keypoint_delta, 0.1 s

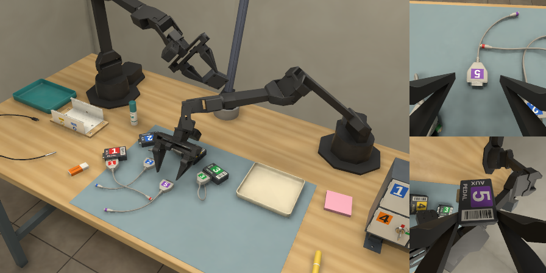R 34 552 986, 69 61 -39, 64 -77 -7, 49. L -77 777 795, -24 86 -46, -87 1 49, 66. Camera 828, 3 62 78, 100 -4 0

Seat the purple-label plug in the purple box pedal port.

R500500500506492499494508501 L500503499500499501500500501
